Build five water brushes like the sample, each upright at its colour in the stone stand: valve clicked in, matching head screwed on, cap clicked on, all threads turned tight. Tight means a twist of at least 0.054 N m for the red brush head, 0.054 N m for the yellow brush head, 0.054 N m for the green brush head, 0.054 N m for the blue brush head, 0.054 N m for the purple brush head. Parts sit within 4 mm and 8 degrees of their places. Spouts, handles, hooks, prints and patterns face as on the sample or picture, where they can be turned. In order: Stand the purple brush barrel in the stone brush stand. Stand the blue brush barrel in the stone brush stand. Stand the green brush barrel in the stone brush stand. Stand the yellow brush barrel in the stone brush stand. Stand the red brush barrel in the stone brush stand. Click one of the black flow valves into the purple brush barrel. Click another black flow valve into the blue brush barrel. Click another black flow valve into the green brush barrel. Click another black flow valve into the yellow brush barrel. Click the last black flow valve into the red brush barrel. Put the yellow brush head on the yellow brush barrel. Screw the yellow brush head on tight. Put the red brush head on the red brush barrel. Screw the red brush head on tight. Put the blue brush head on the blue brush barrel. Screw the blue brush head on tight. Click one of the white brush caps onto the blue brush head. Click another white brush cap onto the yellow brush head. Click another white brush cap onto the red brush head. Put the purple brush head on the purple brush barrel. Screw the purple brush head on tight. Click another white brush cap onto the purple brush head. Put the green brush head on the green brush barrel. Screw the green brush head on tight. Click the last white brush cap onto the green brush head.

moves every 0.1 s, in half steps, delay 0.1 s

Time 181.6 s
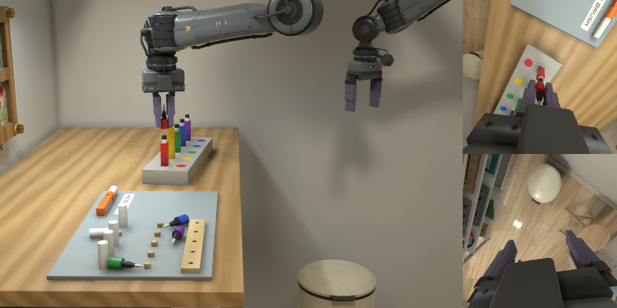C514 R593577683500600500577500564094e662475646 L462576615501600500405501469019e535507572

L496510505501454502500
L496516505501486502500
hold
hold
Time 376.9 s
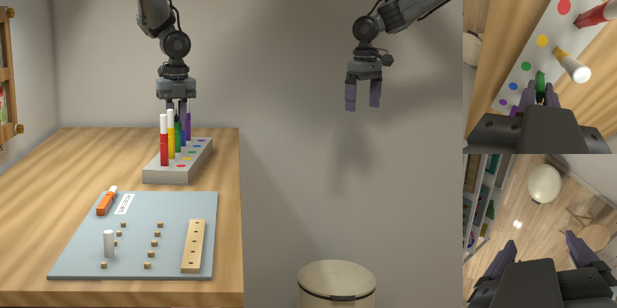C514 R593577683500600500577500564094e662475646 L467585648500600500402500481019e458482582

L501498502500522500500
hold
hold
hold
hold
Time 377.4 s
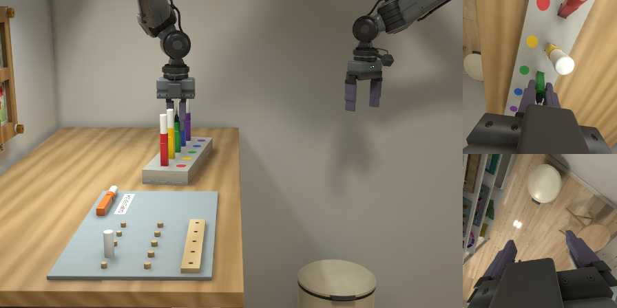C514 R593577683500600500577500564094e662475646 L467585648500600500400500499019e457480583

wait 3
L501498502
hold
hold
L501498502502500499510
L501498502502500499509
hold
hold
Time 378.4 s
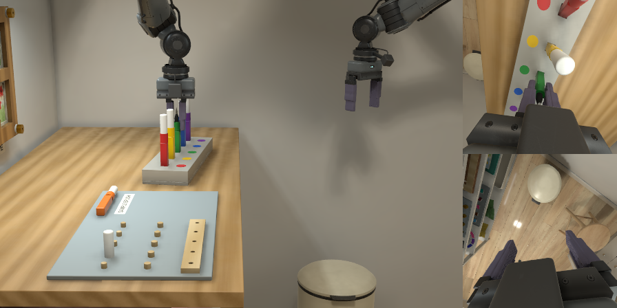C514 R593577683500600500577500564094e662475646 L467585649500600500400500498019e457480583

hold
hold
hold
hold
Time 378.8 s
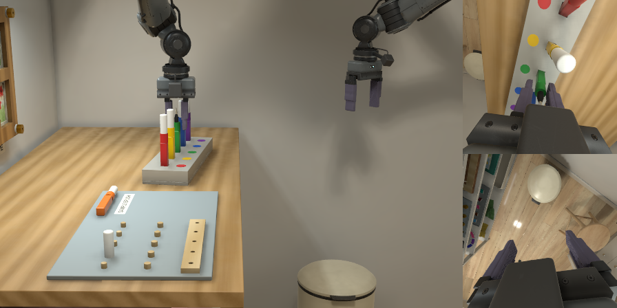C514 R593577683500600500577500564094e662475646 L467585649500600500400500498028e457480583

hold
hold
hold
L499502498
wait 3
L500468500
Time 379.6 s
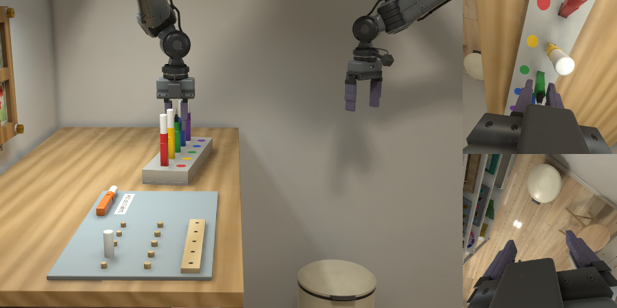C514 R593577683500600500577500564094e662475646 L467585649500600500400500498028e457480583

L498438496500498500500
L494426480500486500500
L496428457498474501500
L494442431498468501500
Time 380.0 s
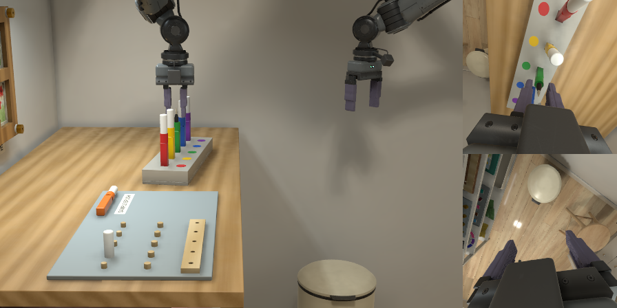C514 R593577683500600500577500564094e662475646 L466574647500600501400500494028e454476579

L492460410499466498500
L490478397499468498500
L491488395500470500500
L490494397500472500500
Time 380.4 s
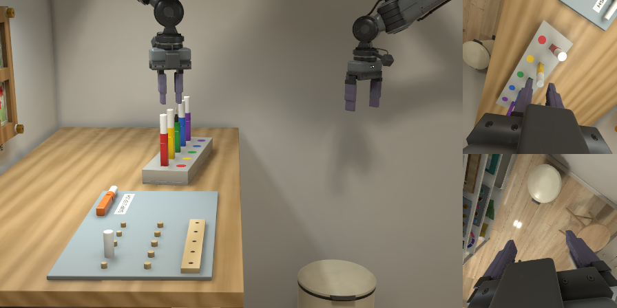C514 R593577683500600500577500564094e662475646 L464564628500600500405500470028e452469560

L489500395500474500500
L489504395500474500500
L491506395500474500500
L489508395500476500500
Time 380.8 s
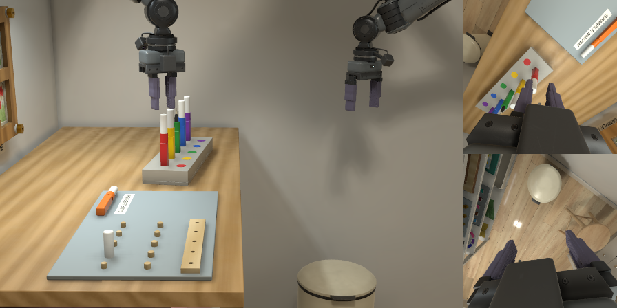C514 R593577683500600500577500564094e662475646 L462564606500600500413500451028e455458540

L489510395500476500500
L489512395500476500500
L489514395500476500500
L490516397500476500500
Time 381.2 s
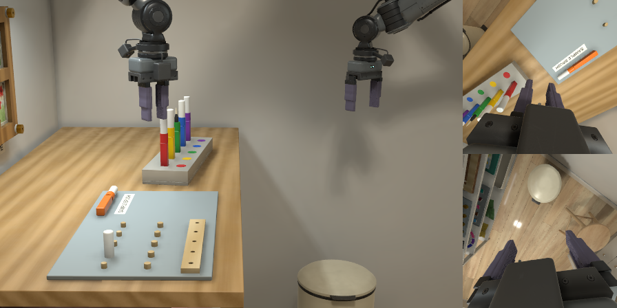C514 R593577683500600500577500564094e662475646 L460566585500600500422500437028e460445526

L490518397502476499500
L490520397502476499500
L490520397500476500500
L491522399500476500500
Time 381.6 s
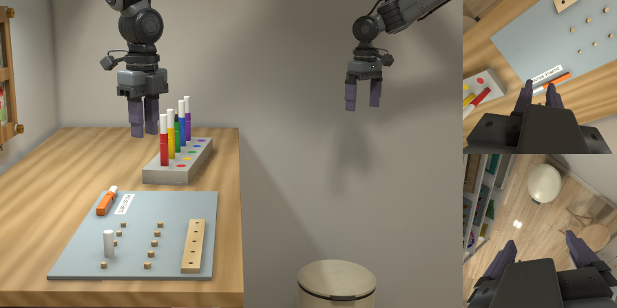C514 R593577683500600500577500564094e662475646 L458570559500600501437500422028e463435520

L491522399500476500500
L488524398500476500500
L488524398498476501500
L491526399498474501500
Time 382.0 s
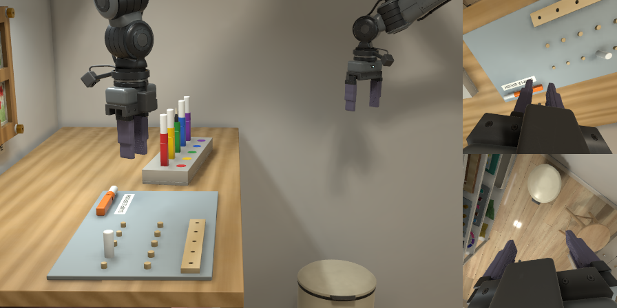C514 R593577683500600500577500564094e662475646 L455575537500600501453501412028e465433518

L492530401500472500500
L490532402500472500500
L489534404501472502500
L490538406501470502500
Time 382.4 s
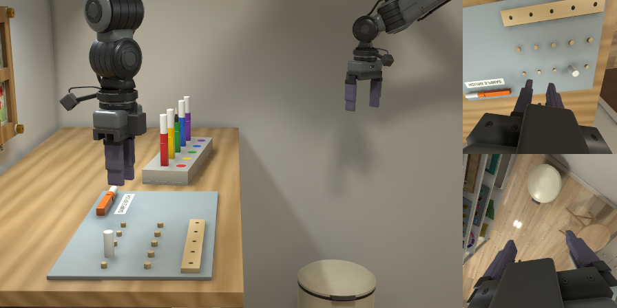C514 R593577683500600500577500564094e662475646 L453581517500600500469500405028e466437518

L492540414498468501500
L497536441498472501500
L499528467500478500500
L497516486500488500500
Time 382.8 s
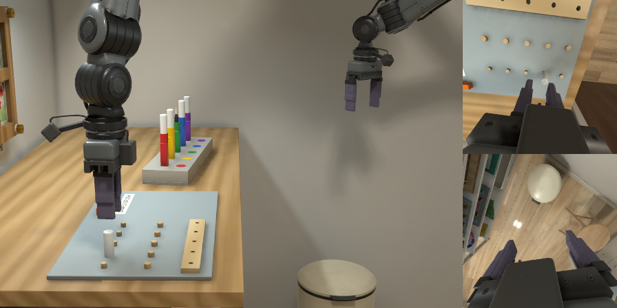C514 R593577683500600500577500564094e662475646 L451590497500600500494500400028e469449519

hold
L498500501
hold
hold
hold
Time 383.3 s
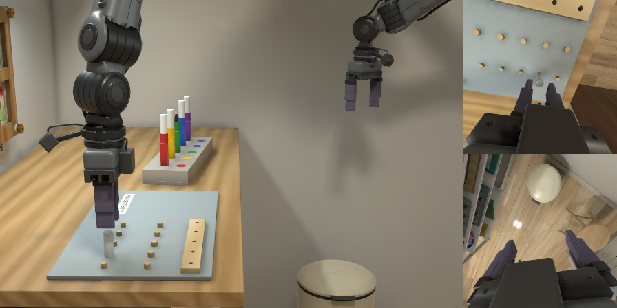C514 R593577683500600500577500564094e662475646 L451592495500600500500500400028e470452519

L498520501
L498538501497500499500
L502536504
L500524500
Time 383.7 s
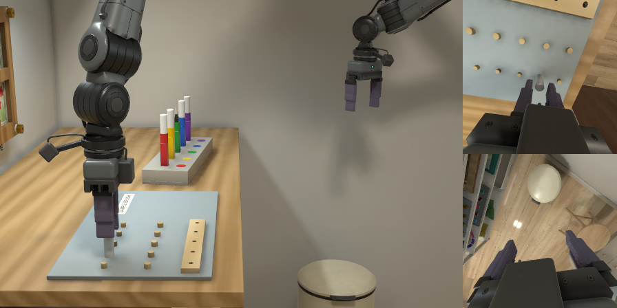C514 R593577683500600500577500564094e662475646 L451597496500600500500500400028e471457521

L499516498
L500510500
L500506500
hold
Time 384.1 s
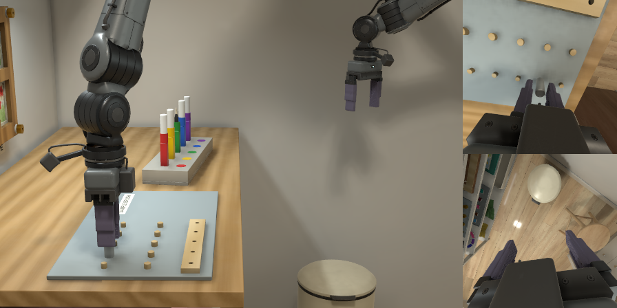C514 R593577683500600500577500564094e662475646 L451600495500600499500499400028e472461523

hold
L500500500500500500472
hold
hold
hold
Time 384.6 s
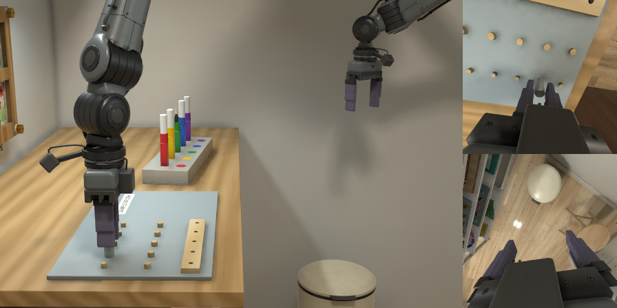C514 R593577683500600500577500564094e662475646 L451601495500600499500499400018e472462523

hold
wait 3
L500480500
L500458504500498500500
L501438520500488500500
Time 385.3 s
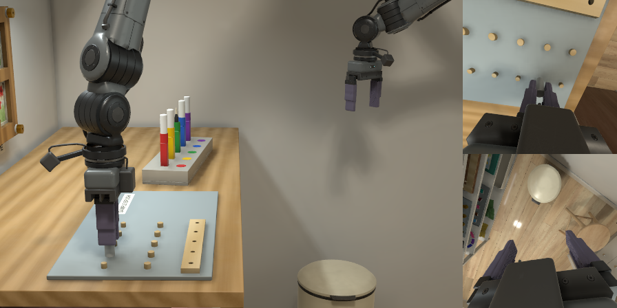C514 R594577683500600500577500564094e662475646 L451599496500600499500499400016e472460522

L505430545502478499500
L508434572502476499500
L508444590500476500500
L511452600500476500500
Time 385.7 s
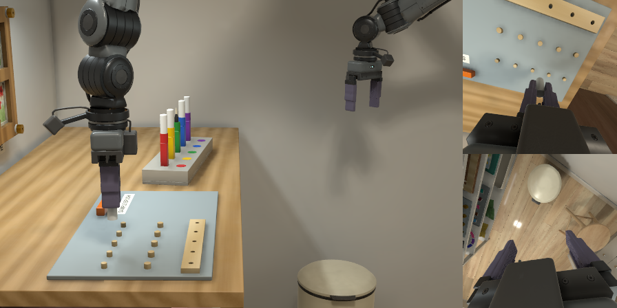C514 R593577683500600500577500564094e662475646 L452585504500600499513499401016e467441518

L513458604502478499500
L511464605502478499500
L510468607502480499500
L511470609500480500500
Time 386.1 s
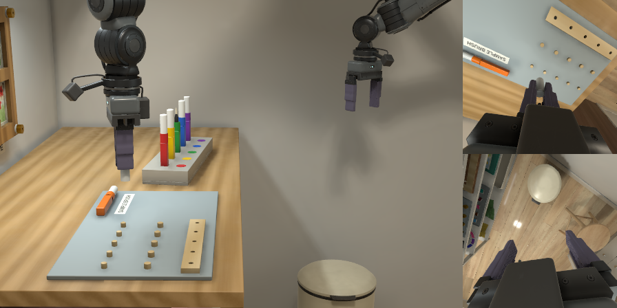C514 R593577683500600500577500564094e662475646 L454575527500600499530500405016e465431518

L512472606500480500500
L510474607501480497500
L511476609501480497500
L511478609500482500500
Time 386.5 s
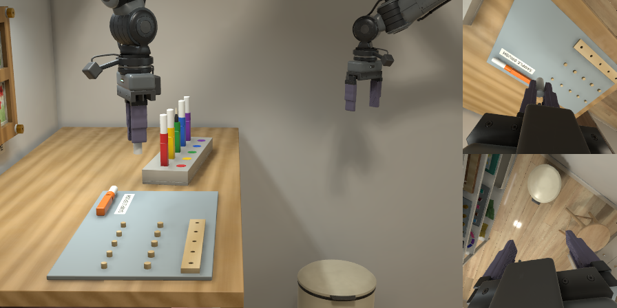C514 R593577683500600500577500564094e662475646 L456569548500600500543500410016e464431519

L513480608500482500500
L511480609500480500500
L509480610500480500500
L510484612500480500500e478564545
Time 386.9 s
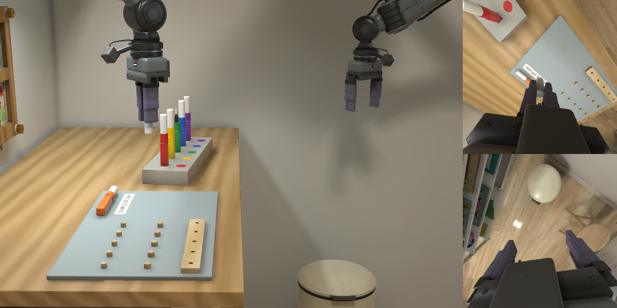C514 R593577683500600500577500564094e662475646 L459563575500600500557500418016e462439522

L512486611500480500500
L511486609500480500500
L511488609500480500500
L510490612500480500500
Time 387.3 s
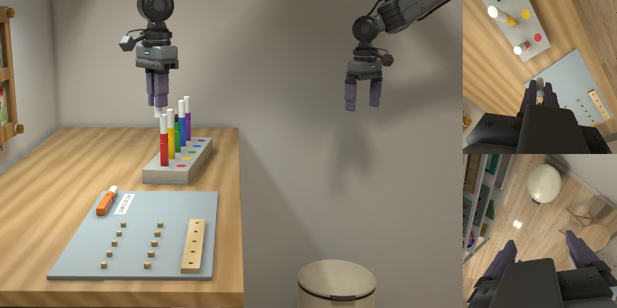C514 R593577683500600500577500564094e662475646 L461560599500600500569500428016e457454534

L512492611500478500500
L512494611499478498500e474542608
L512498611500478500500e466516618
L510502612500474500500e468504622
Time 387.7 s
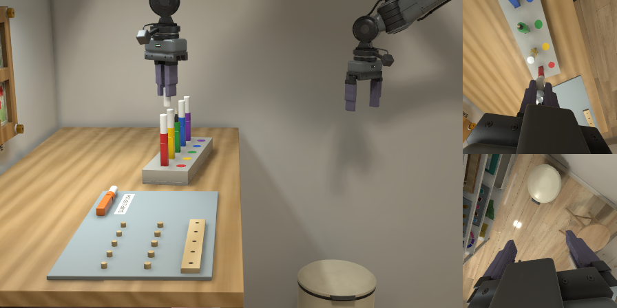C514 R593577683500600500577500564094e662475646 L464558621501600500579500438016e453467554

L511510605500472500500e478500615
L509520579500474500500e495506586
L505526549500478500500
L505518522500486500500
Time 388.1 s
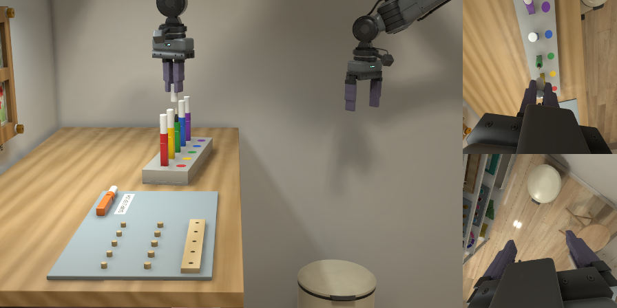C514 R593577683500600500577500564094e662475646 L466559644500600500589500454016e448468578

hold
hold
L499500498
L500502500
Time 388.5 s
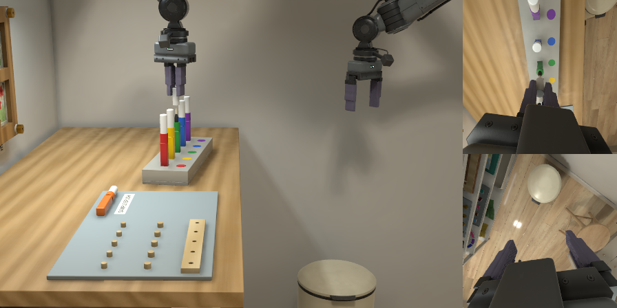C514 R593577683500600500577500564094e662475646 L466562649500600500593500462016e449470581

L500512500
L500524500
L500534500
L500536500
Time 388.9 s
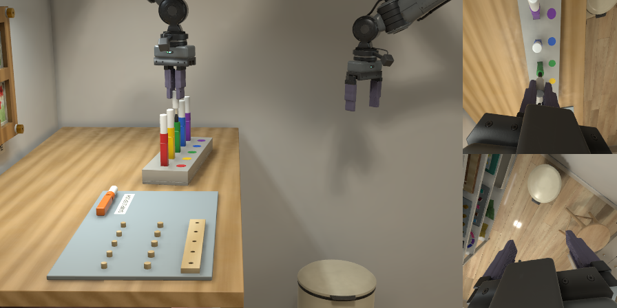C514 R593577683500600500577500564094e662475646 L466565649500600500593499462016e450471582

L500532500
L499528498
L501524497
L503522496
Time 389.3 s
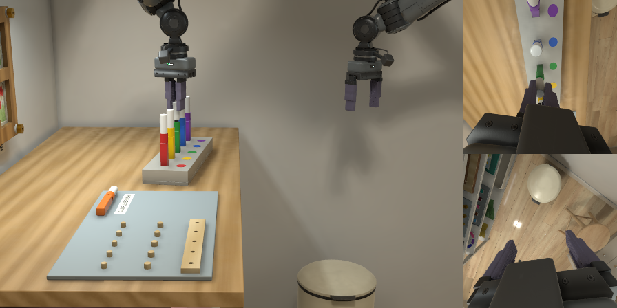C514 R593577683500600500577500564094e662475646 L466572649500600500592500462016e452474582

L505526493
L510534488
L510532488
L507520492
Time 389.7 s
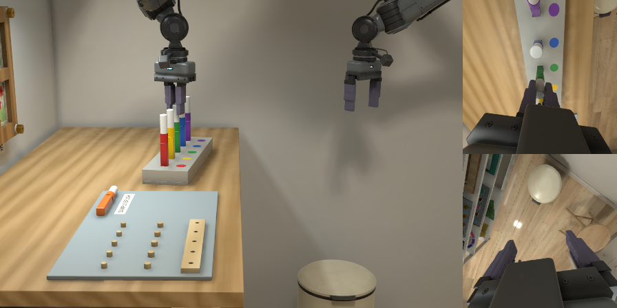C514 R593577683499600500577500564094e662475646 L466574649500600501592500462017e453475582

L504504498
L501490502
L499480503
L499476503
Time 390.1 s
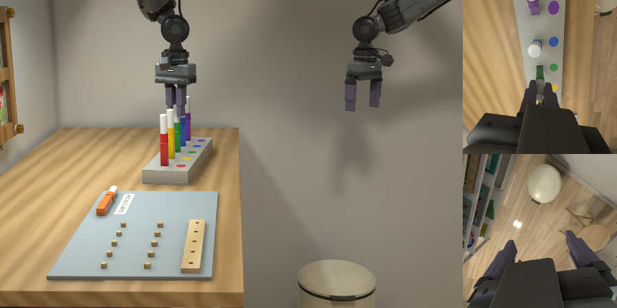C514 R593577683500600500577500564094e662475646 L467575648500600500592500462016e453475582

L498486501
hold
hold
L500514500
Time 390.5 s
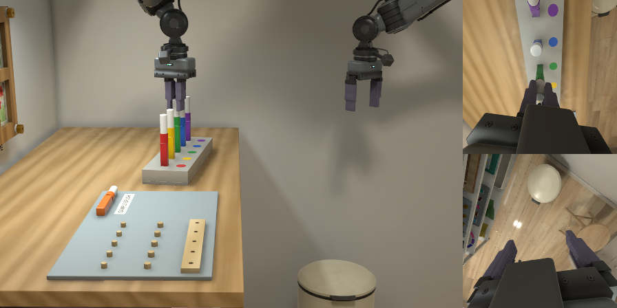C514 R593577683500600500577500564094e662475646 L466572649500600500592500462016e452474582

L500528500500502500513
L503522501
hold
hold
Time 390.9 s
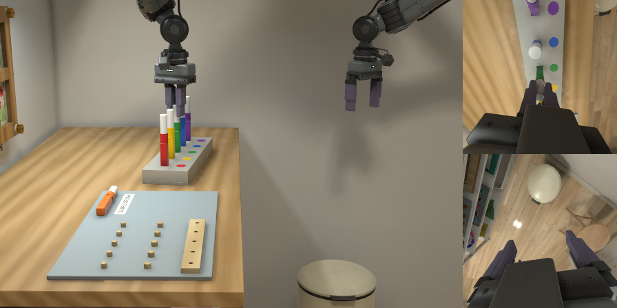C514 R593577683500600500577500564094e662475646 L466576649500600500592499461016e453475583

hold
hold
L498496501
L500482500
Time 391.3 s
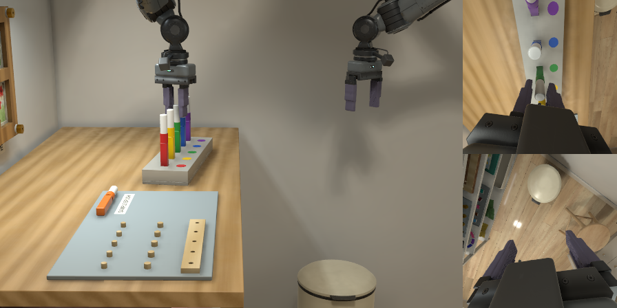C514 R593577683500600500577500564094e662475646 L466576649500600500592500461029e453475583

L500468500
L500460500
L499460498500498500511
L499464485500488500500e486482482
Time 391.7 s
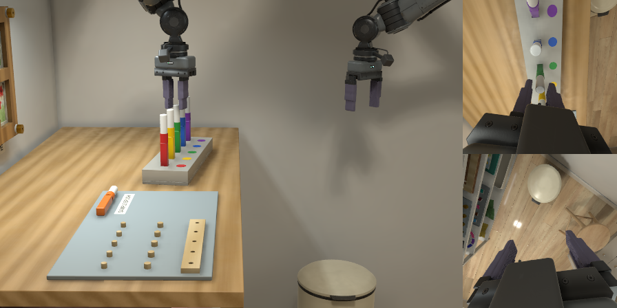C514 R593577683500600500577500564094e662475646 L467570649500600500592500461029e452473582

L499470467500476500500
L499478449500470500500
L498486438500470500500
L498494431500470500500
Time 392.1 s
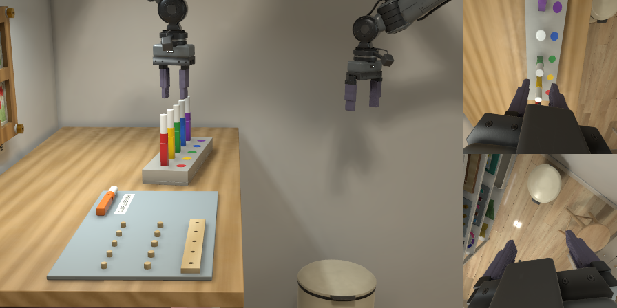C514 R593577683500600500577500564094e662475646 L466563642500600500597500476040e449470574

L497500432500468500500
L497506437500470500500
L498512443500472500500
L499516458500476500500
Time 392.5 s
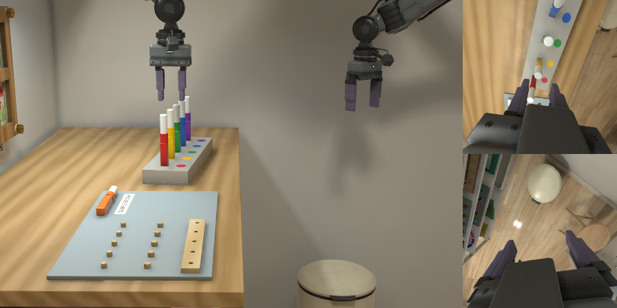C514 R593577683500600500577500564094e662475646 L466562629500600500600500496040e450467560

L499518476500482500500
L500512491500490500500
hold
hold
